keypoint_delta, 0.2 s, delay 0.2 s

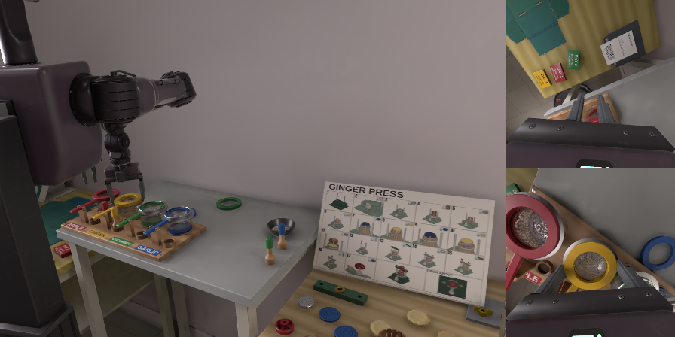R -486 548 1320, 1 100 0, 99 -1 14, 96. L -674 524 1467, 0 100 0, 88 0 47, 24. Base. Camera 636, -2 33 94, 100 7 0

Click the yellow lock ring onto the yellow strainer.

R500503500486499498513499502 L500500500 B500500500
